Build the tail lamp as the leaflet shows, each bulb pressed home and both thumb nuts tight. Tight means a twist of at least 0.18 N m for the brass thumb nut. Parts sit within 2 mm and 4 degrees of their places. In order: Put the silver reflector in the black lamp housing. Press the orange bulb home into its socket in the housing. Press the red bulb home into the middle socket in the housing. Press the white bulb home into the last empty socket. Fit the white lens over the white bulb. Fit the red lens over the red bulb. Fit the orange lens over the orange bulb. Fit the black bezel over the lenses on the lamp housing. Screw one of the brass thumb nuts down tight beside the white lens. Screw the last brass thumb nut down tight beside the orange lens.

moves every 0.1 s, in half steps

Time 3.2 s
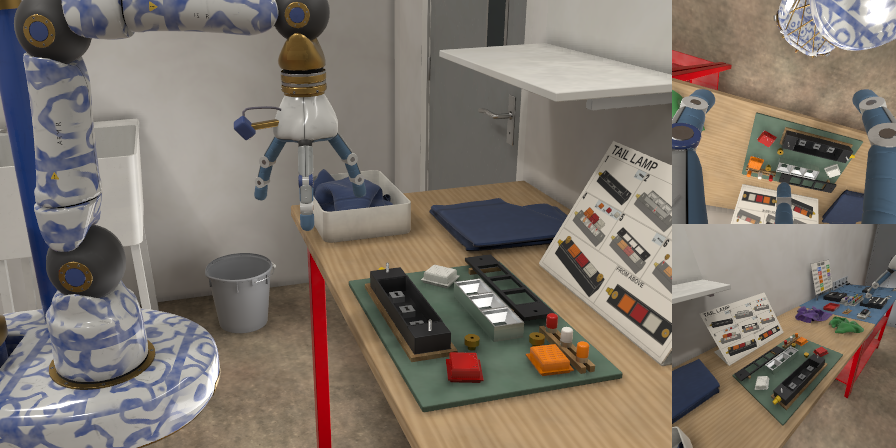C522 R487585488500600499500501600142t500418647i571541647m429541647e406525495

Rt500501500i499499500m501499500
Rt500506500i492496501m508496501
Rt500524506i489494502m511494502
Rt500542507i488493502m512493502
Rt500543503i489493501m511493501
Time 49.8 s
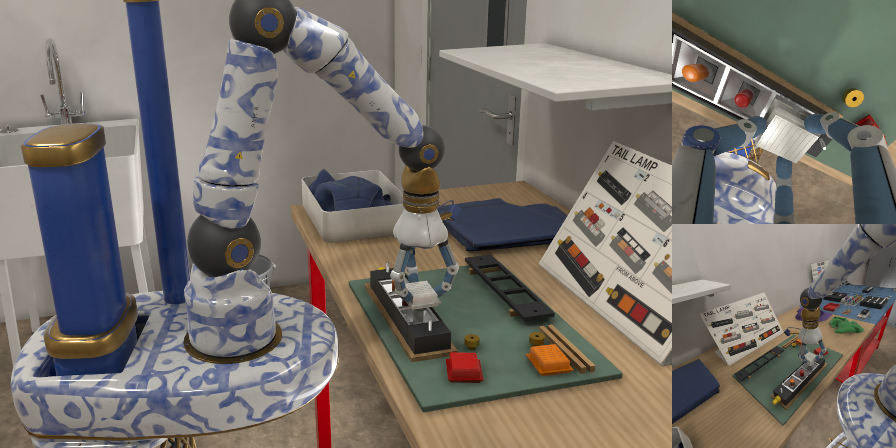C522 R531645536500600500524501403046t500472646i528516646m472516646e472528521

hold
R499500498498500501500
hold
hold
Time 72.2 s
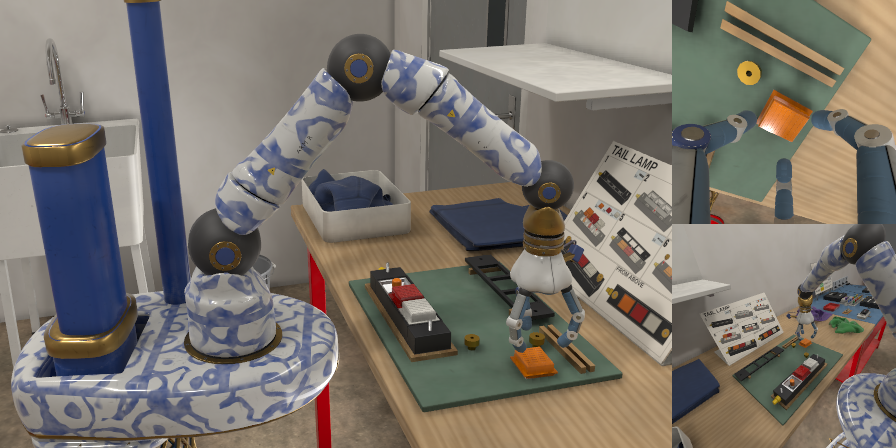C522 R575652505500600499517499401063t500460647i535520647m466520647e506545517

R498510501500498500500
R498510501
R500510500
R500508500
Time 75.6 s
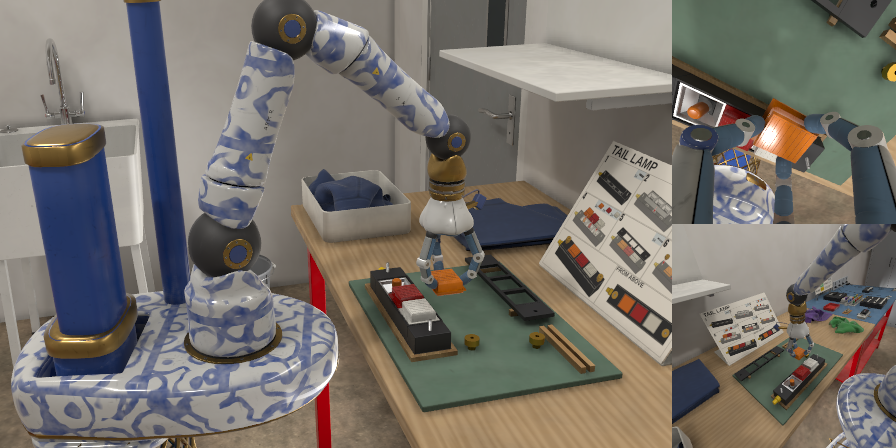C522 R541642544501600500521500402047t500470646i528516646m472515646e479530524

R425500591
R430502587501498502500
R435504579501498502500i486493495m514494495
R451512559
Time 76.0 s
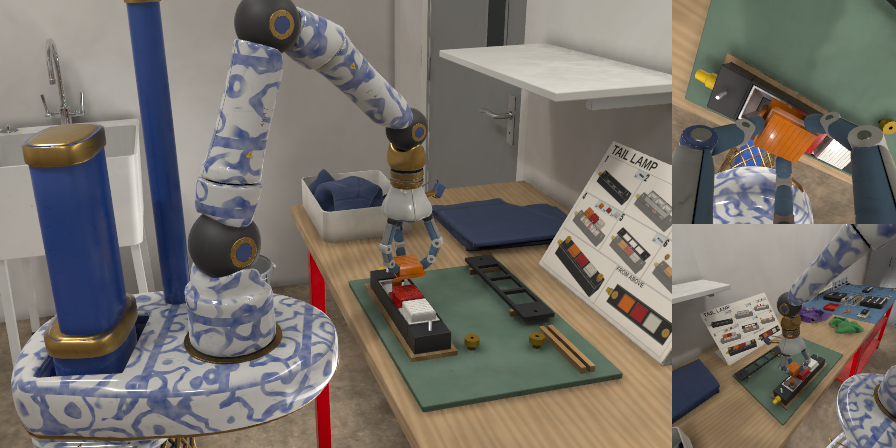C522 R527642562501600500523500403047t500470646i528516646m472516646e473529527

R471524534
R487524516
hold
hold
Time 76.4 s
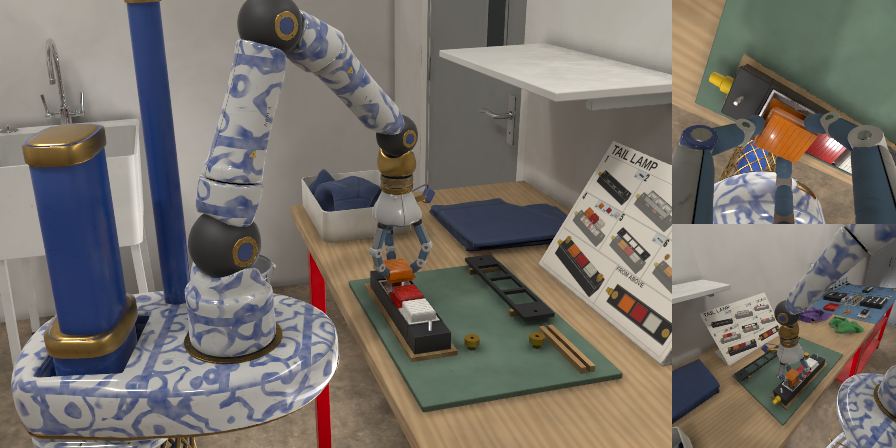C522 R524646566500600500523500403047t500470646i528516646m473516646e473530530

hold
hold
R501512502499498498500
R499524503
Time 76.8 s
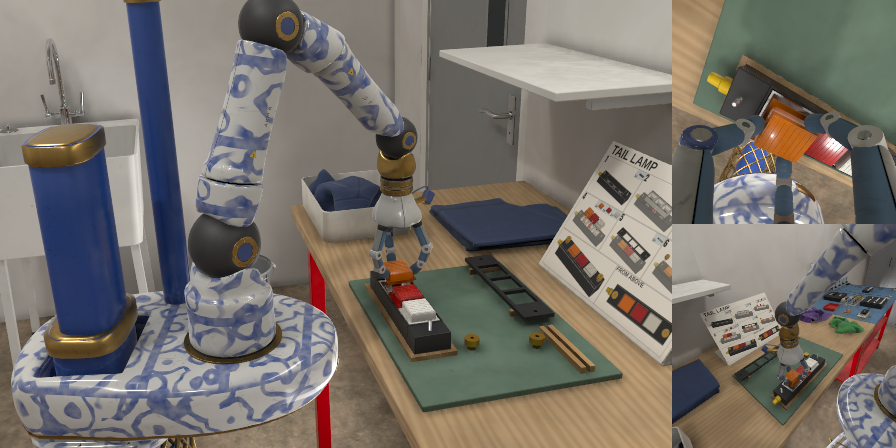C522 R524648566501600500524500403047t500470646i528516646m473516646e474530530

R499528503
R500522500499500498500
R500516500
R500512500
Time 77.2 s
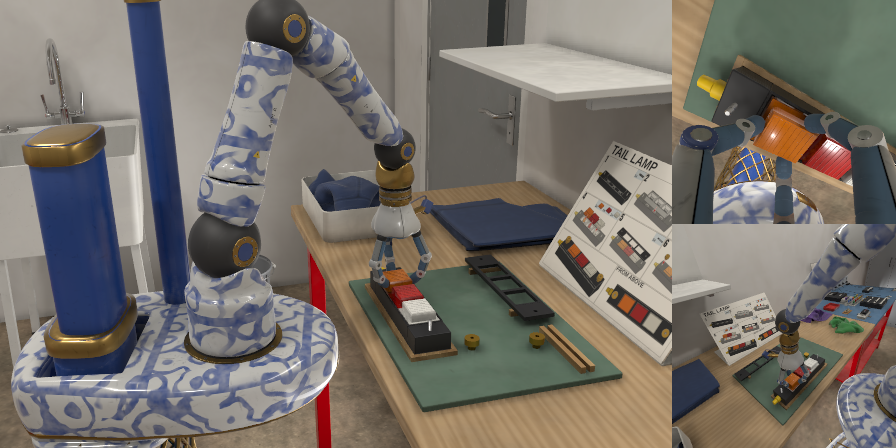C522 R524652566501600499524499403047t500470646i528516646m473516646e476531533

R500508500
hold
R500500500
hold
Rt500506498i489495497m511496497
Rt500502499i496498499m504498499
Rt500499500i501500500m499500500
Rt500499500i501501500m499501500
Rt500498500i501501500m499501500
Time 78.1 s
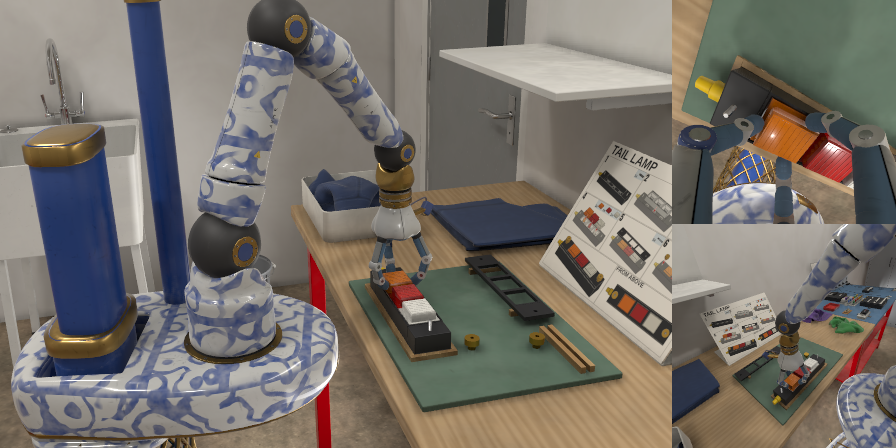C522 R524653566502600499524499403051t500468646i530517646m471517646e477532533

Rt500498500i502501500m498501500
Rt500494500i505503500m495503500
Rt500494500
Ri503502500
Rt500497500
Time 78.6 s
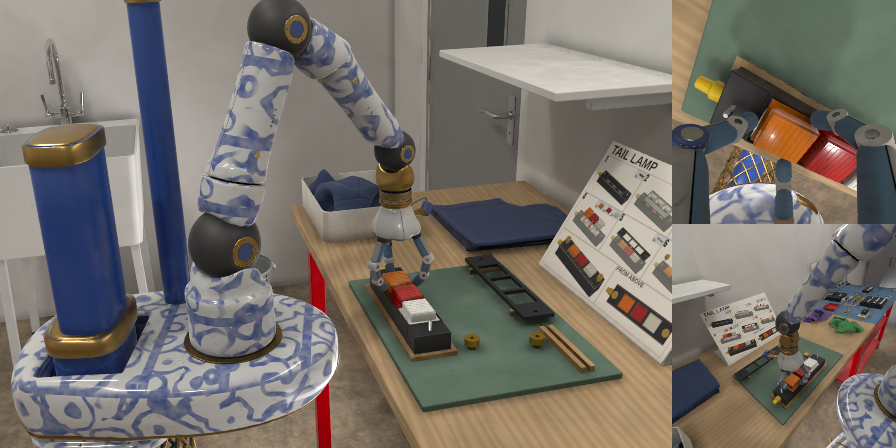C522 R524653566502600499524499403062t500461646i534519646m466519646e477532533

R500498500
R500488500
R500480500t500500501m500500501
R500478500
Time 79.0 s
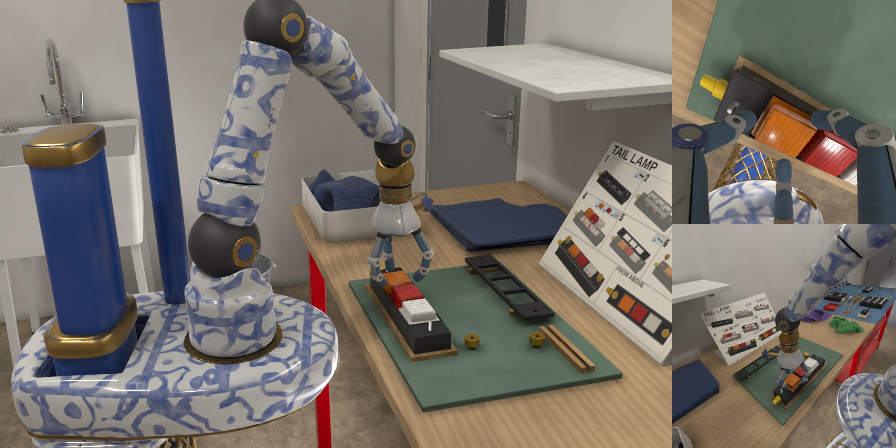C522 R524650566502600500524499403064t500460646i535519646m466520647e475531532

R500482500
R500490500
hold
hold
